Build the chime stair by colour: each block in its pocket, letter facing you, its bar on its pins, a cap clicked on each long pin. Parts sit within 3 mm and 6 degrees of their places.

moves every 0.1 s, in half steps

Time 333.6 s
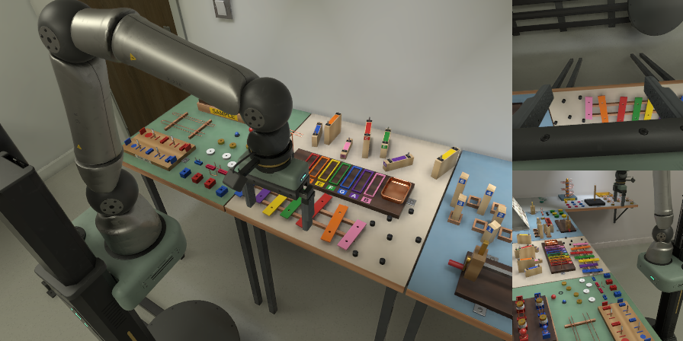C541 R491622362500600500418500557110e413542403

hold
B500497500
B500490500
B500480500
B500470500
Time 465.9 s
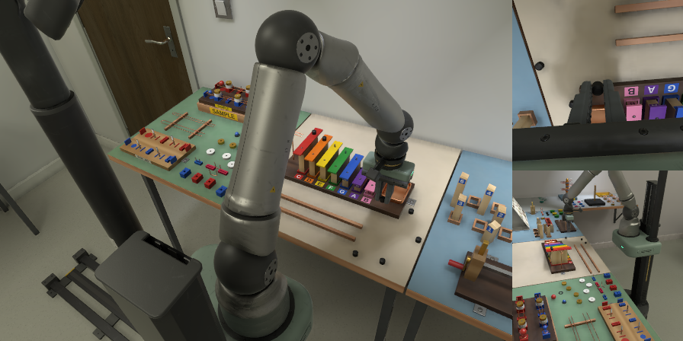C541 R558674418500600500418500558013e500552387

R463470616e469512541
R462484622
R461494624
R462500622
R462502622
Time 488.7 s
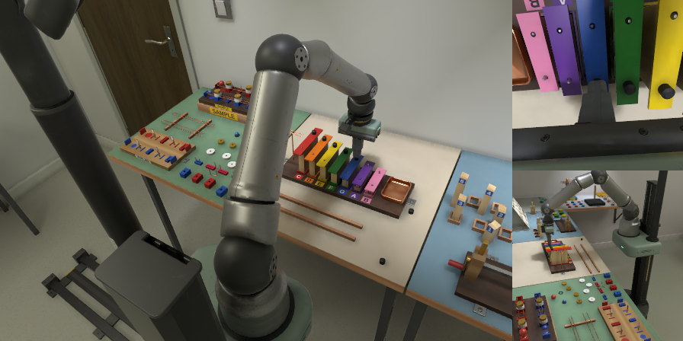C541 R554679467500600500418500557000e499571414

R499536498
R499544498
R499546498
hold
hold
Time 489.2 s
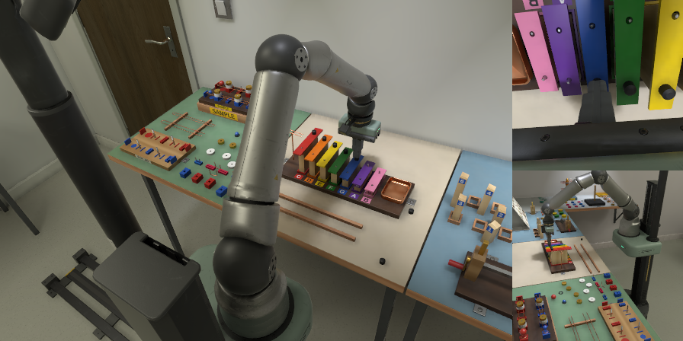C541 R554680467501600501418500557000e500572414

R499516498
R497492489
R498482445
R499478398500500500526
R502488375
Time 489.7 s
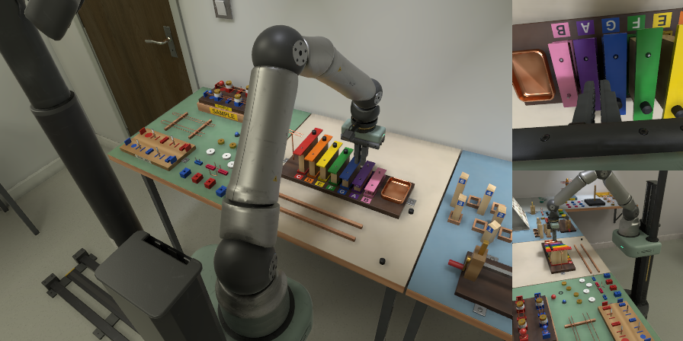C541 R553676452500600500418500557021e498565407

R500498373
R498500372
R500498373e495462440
R500500373
R498500374
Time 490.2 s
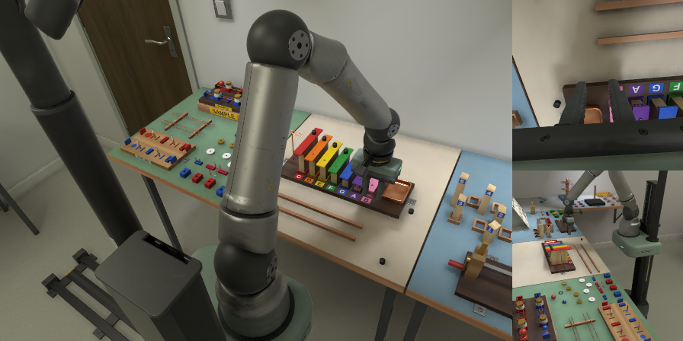C541 R553676417500600500418500557026e498553389

R498502372
R500510375
R499532385
R501554400
R500564435
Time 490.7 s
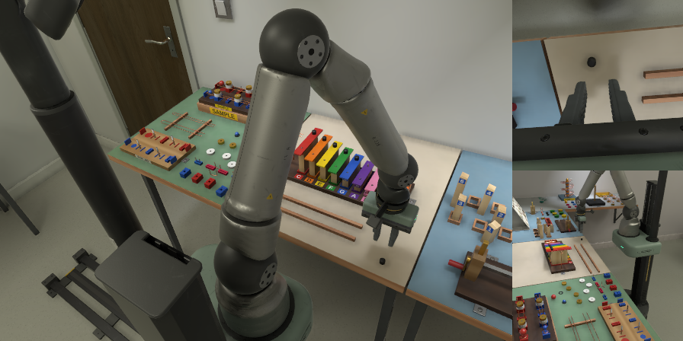C541 R553685386500600500418500557026e503549377

R500560471
R498538491
hold
hold
hold
hold
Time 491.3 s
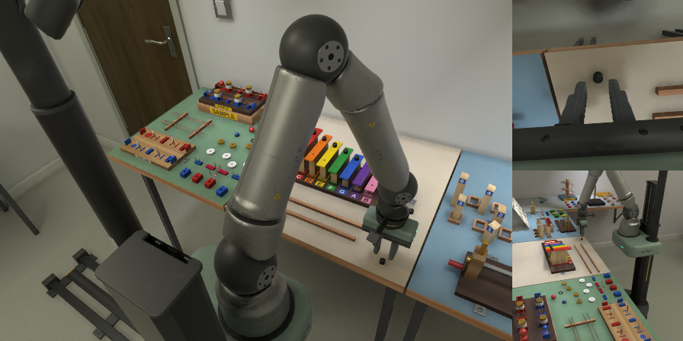C541 R553691384500600500418500557026e510553379

hold
R499516502
R499534502
R502540501
R501536498500500500493
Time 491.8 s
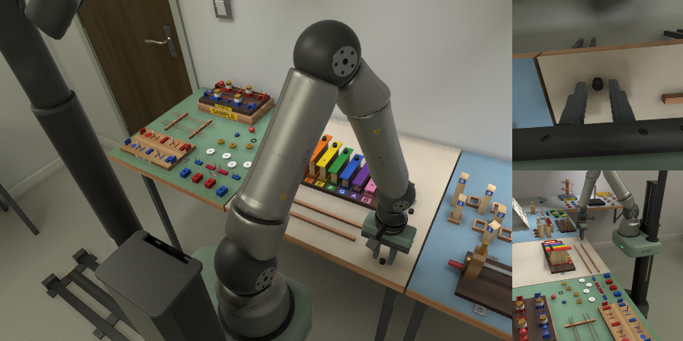C541 R553698384500600500418500557024e515556380

R500522500
R500508500500500500490
hold
hold
hold
R500496500500500500496
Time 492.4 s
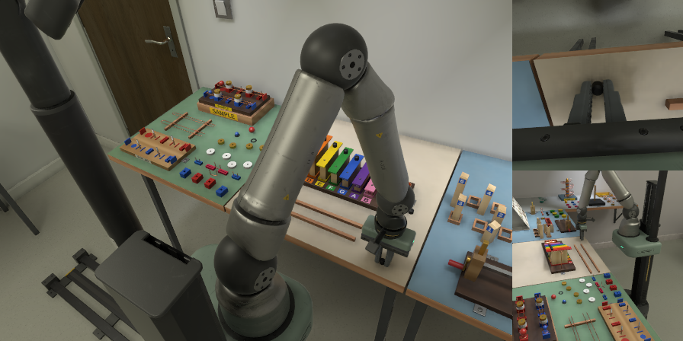C541 R553700384500600500418500557013e518558381

R499474502500500500504
R500450508
R504426530
R508416557
R508432584
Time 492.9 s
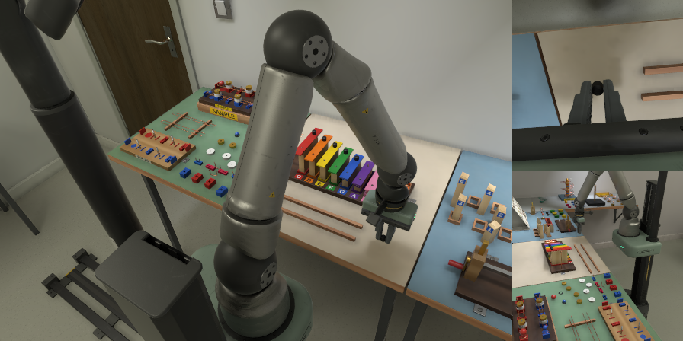C541 R554683393500600500418500557013e504551379

R511456603e467502534
R514478615e483516549
R513490619e496524557
R512498620
R514500621
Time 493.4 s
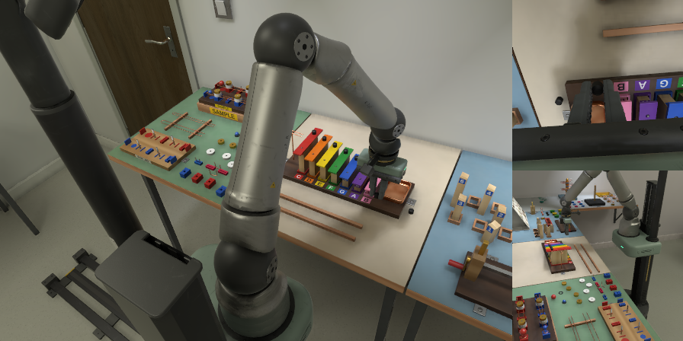C541 R557678425500600499418500557013e500555393

R515500619
R513500619
R513502619
R512504612
R508512586
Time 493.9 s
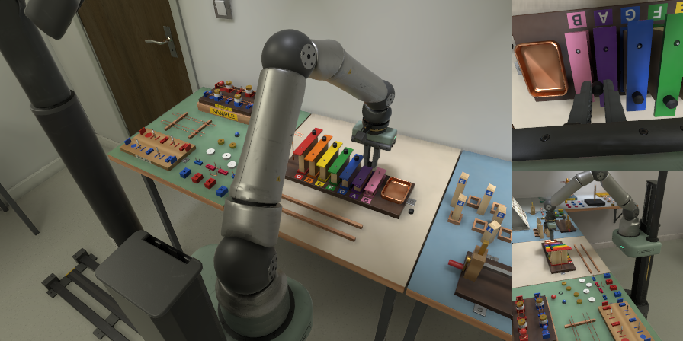C541 R561679457500600499418500557013e502568409

R505520554
R503514524
hold
R501500498
hold
hold
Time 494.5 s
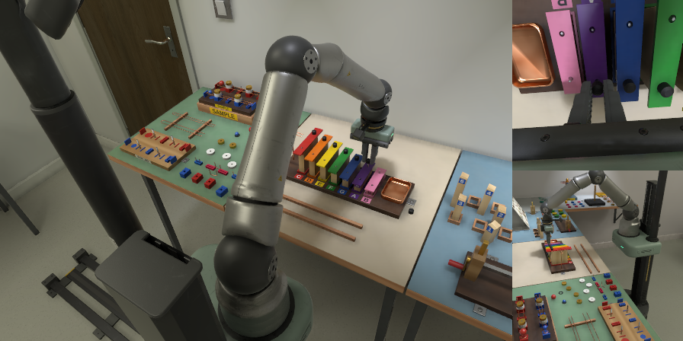C541 R561681461500600500418500557013e504572413

hold
R500504500
R500510500
R500514500
R500514500
R500512500
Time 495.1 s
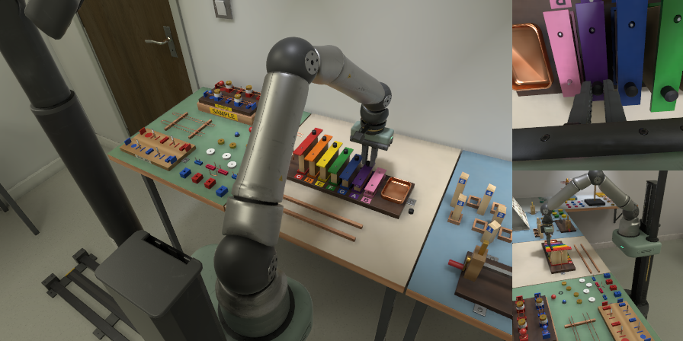C541 R561684461500600500418500557013e504573414

R500510500
R500506500
hold
hold
R500500500
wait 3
R500500500500500500510
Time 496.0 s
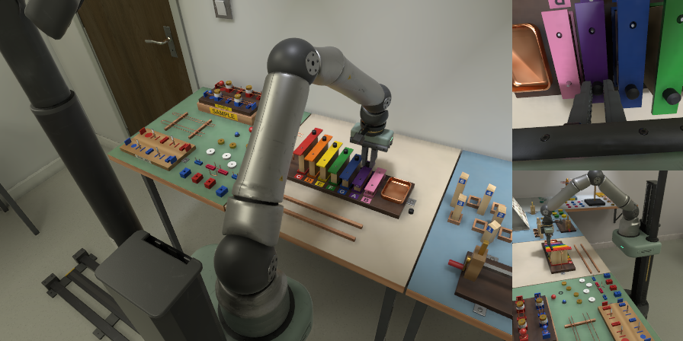C541 R561685461500600500418500557013e505574414

R500500500500500500506
hold
hold
R500494500
R500482500
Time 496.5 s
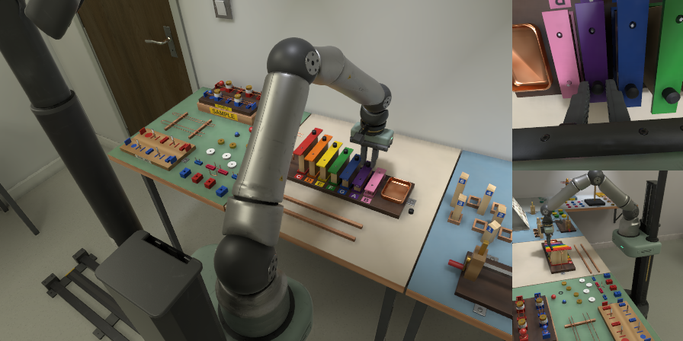C541 R561684461500600500418500557019e505574414

R500476500
R500484500
R500494500
R500498500
R500500500500500500481
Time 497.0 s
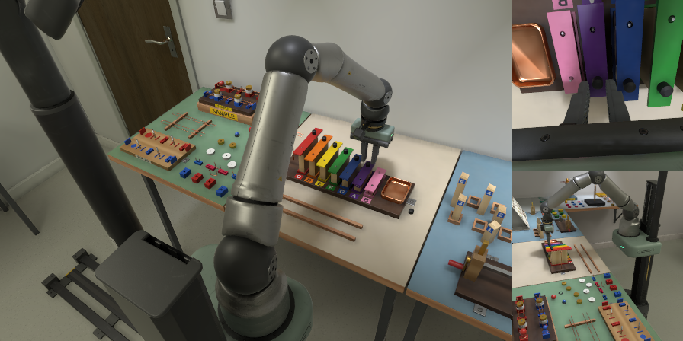C541 R561681461500600500418500557014e504572413

R500500500
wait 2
R500502500
R500508500
R500516500
R500522500
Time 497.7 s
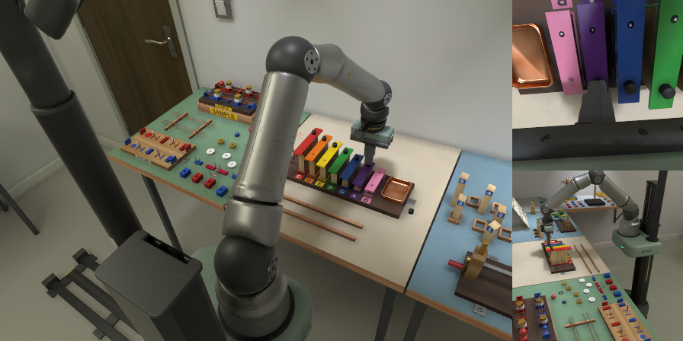C541 R561682461500600500418500557000e504573413

R498528499
R498538499
R499546498
hold
R497544497
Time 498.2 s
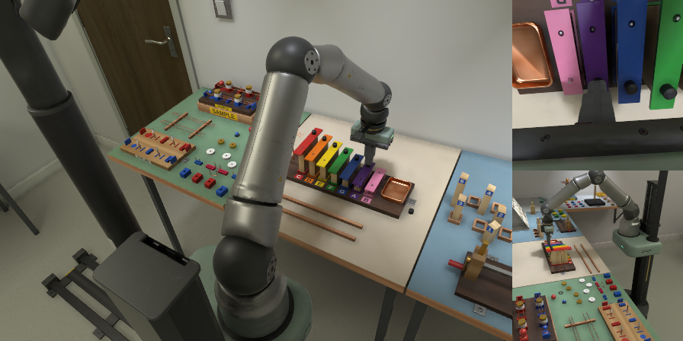C541 R561683461500600501418500557000e505573413

hold
hold
R497520497
R500496492498496501500
R516470467498482499500
R535450437500466500526
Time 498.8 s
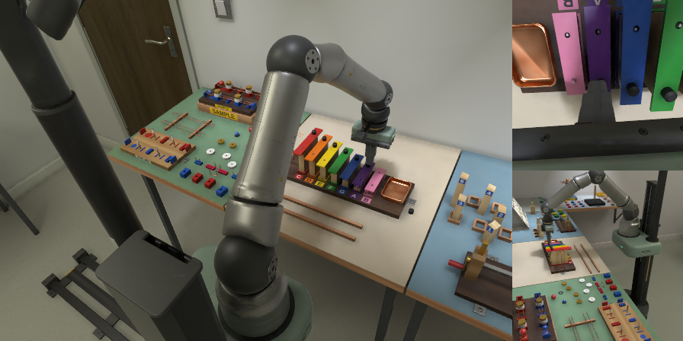C541 R563680458500600500415500552000e505571410

R550464417500446500500
R555490406500428500500
R557506400500422500500
R559516401500422500500
R551540413500424500500e553506463
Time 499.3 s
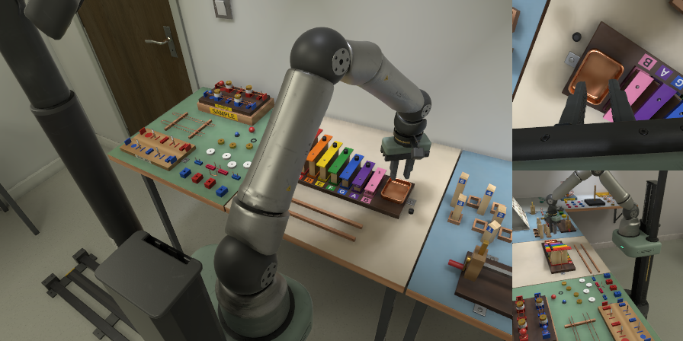C541 R577677433500600500400500491026e516564394

R542562429500434500500
R525566457498458499500
R511556483498482499500
R501532498500494500500
hold
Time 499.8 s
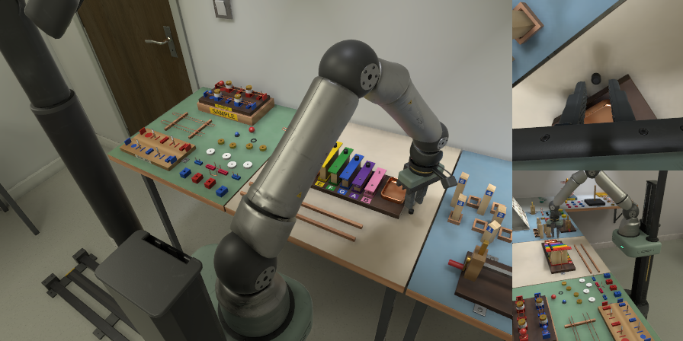C541 R584691423500600500409500458026e527569392

hold
R500500500
R500502500
R501516502
R500532506
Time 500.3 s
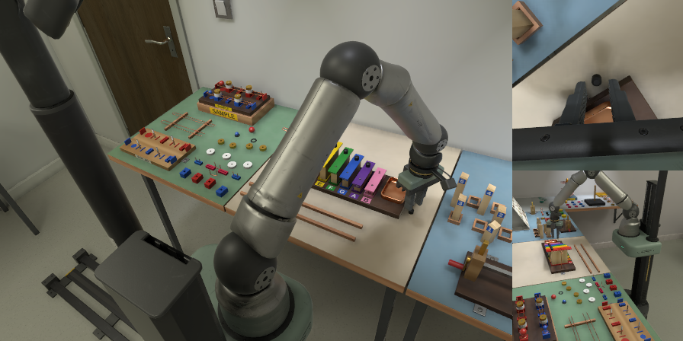C541 R584694423500600500409500458026e527570393

R501540504
R501536502501500498493
R502522501
R500508500500500500500
hold
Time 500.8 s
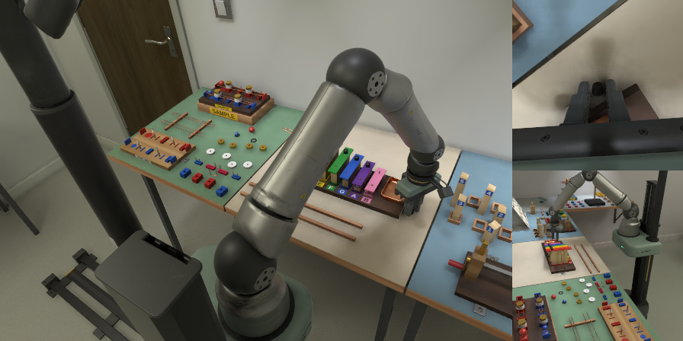C541 R584700423500600500409500458019e530574395

R500500500500500500490
hold
hold
hold
R500496500500500500496
R500478500500500500504
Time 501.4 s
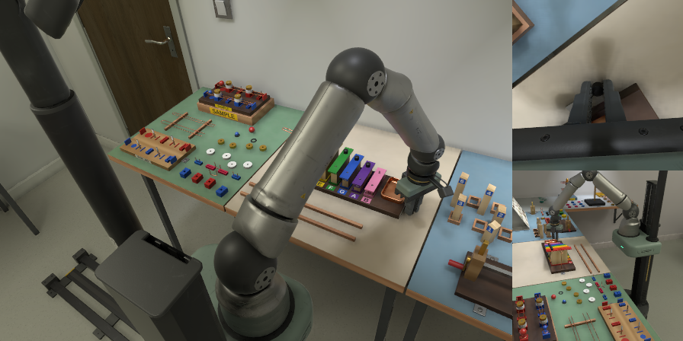C541 R584699423500600500409500458013e530574395

R499456502
R496428505500508500500
R491410516500520500500
R479416542500546500500
R469438568499572502500
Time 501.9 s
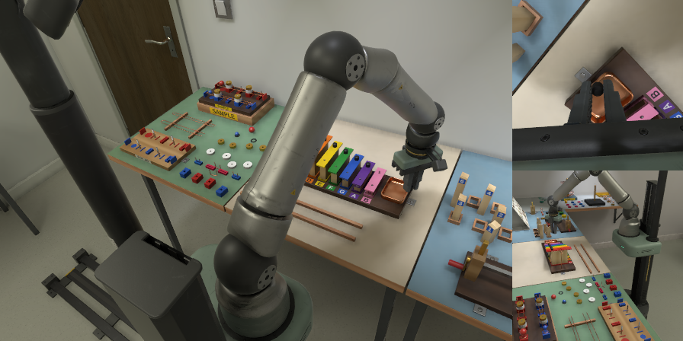C541 R581679430500600500402501482013e520565393

R460464586499584502500
R456484593500586500500
R455508595500582500500e457530567
R460528586500572500500
R475542555500548500500
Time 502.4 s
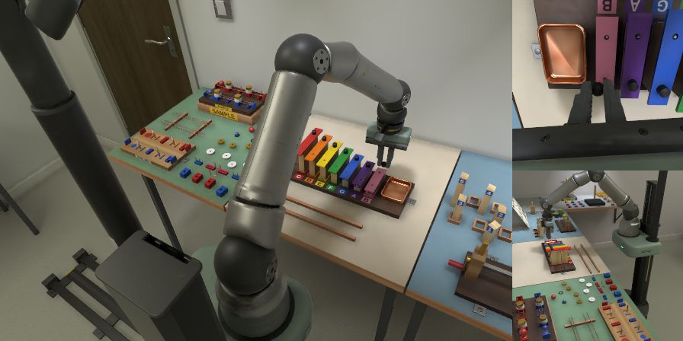C541 R569679454500600499415500553013e508570408

R489542524500522500500
R498528506
hold
hold
hold
R500504500
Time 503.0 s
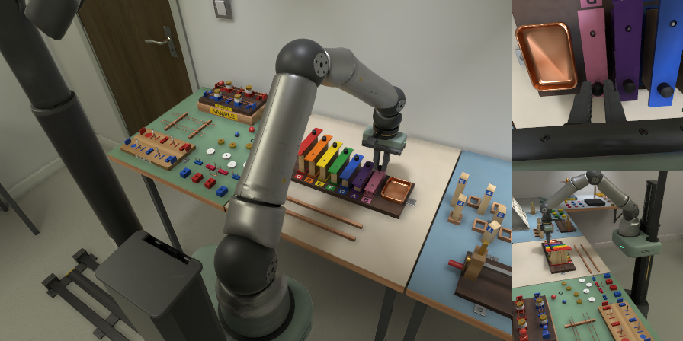C541 R569684455500600500418500557013e509574412

R501510498
R501514498
R500514500
R500512500
R500510500
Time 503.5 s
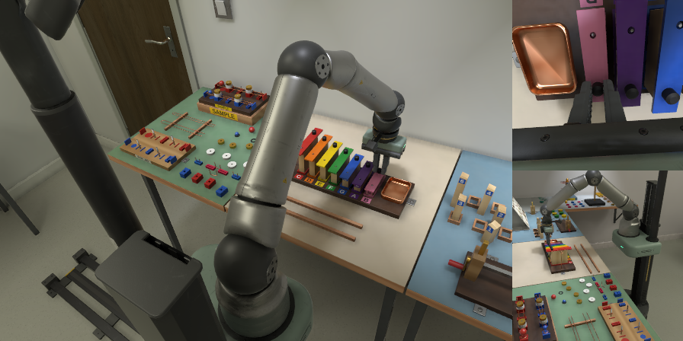C541 R569687455500600499418500557013e509575413

hold
hold
R500500500
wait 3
R500500500500500500510
R500500500500500500506
hold
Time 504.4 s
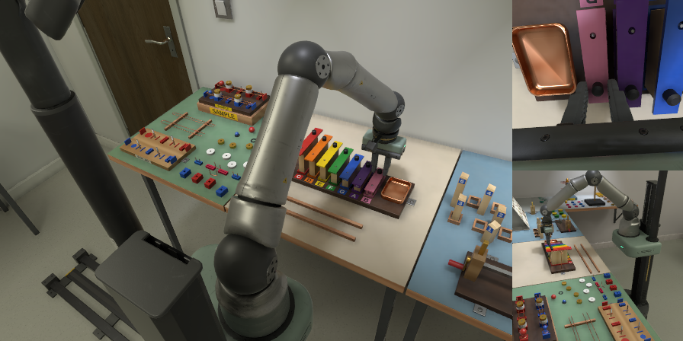C541 R569688455500600500418500557023e510575413

hold
R500494500
R500482500
R500474500
R499482502
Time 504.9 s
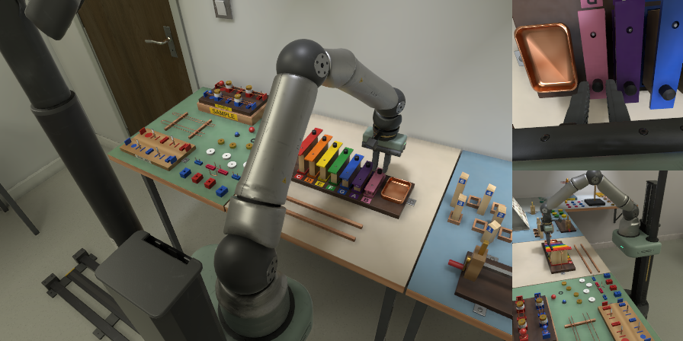C541 R569684455500600500418500557019e509574412

hold
hold
R500500500500500500481
hold
hold
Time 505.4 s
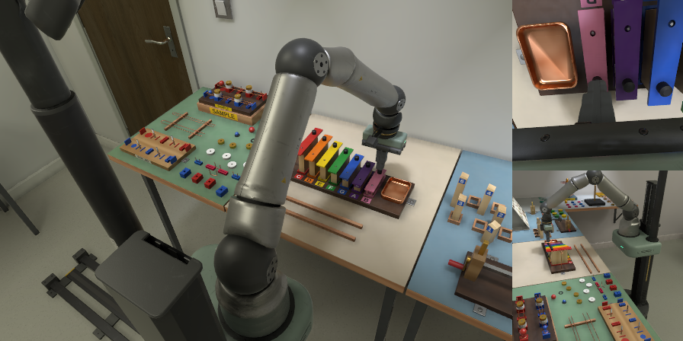C541 R569684456500600500418500557000e509574412

hold
R500502500
R501506498
R501512498
R500520500
R500524500
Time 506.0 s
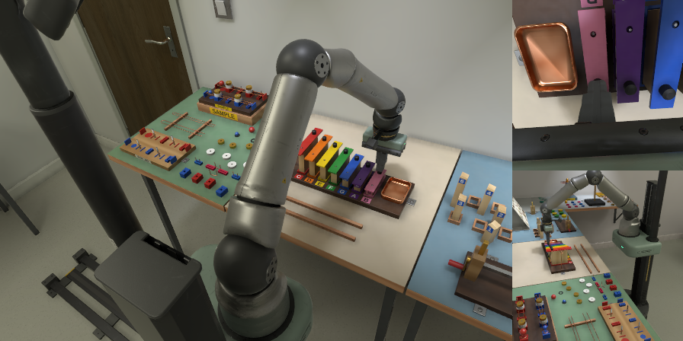C541 R569685455500600500418500557000e509574412

R498534499
R498542499
R498546499
hold
hold
R498518499
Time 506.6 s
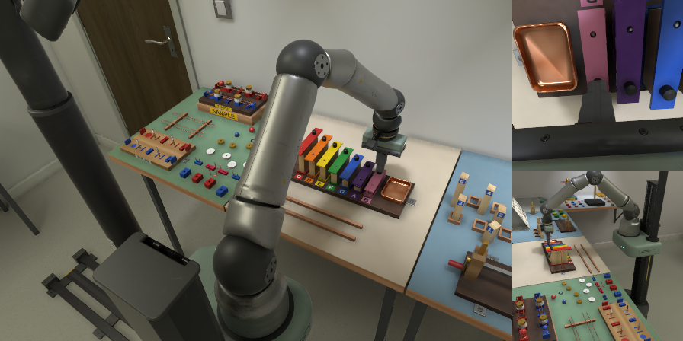C541 R569686455501600500418500557000e509575412

R498486499
R494440500
R487392502
R473380507
R457388510500500500540
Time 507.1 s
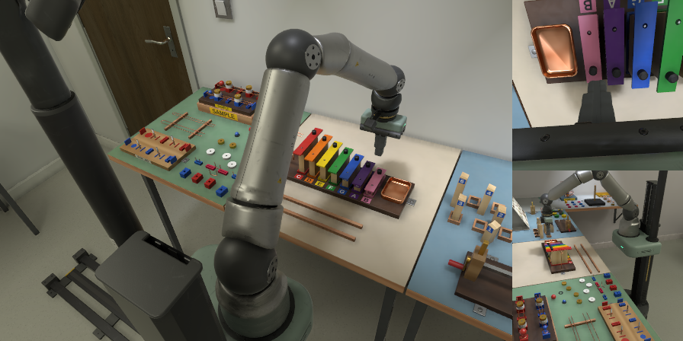C541 R565667456500600500418500557000e503566406

R433404514500500500540
R413422518500500500540
R398448522500500500520e437466473
R393474522
R415502519
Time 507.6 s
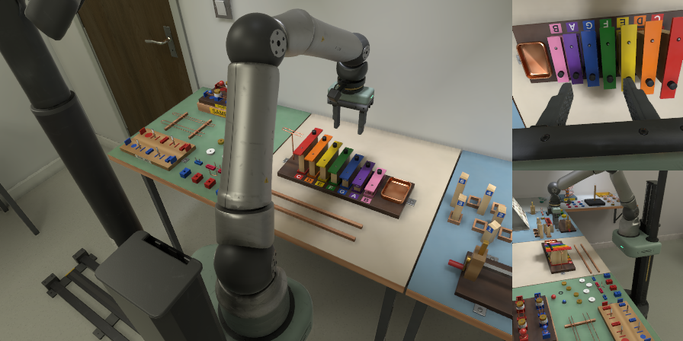C541 R541648461501600500418500557060e487555397

R448518512
R477518506
hold
R500502500
hold
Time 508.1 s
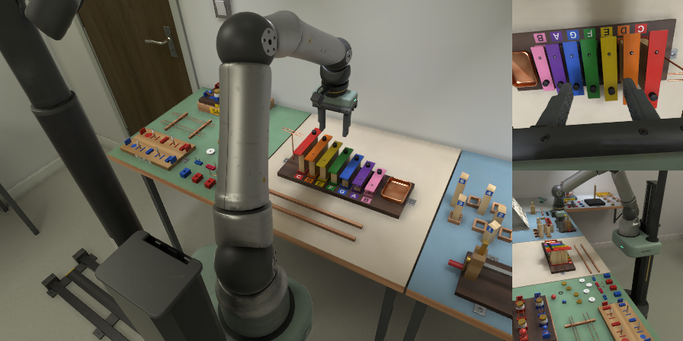C541 R534651463500600500418500557060e485554397

hold
hold
hold
hold
hold
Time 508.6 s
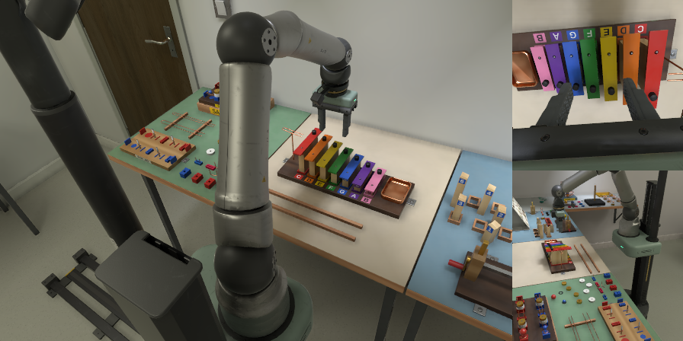C541 R534651463500600500418500557060e485554397

done
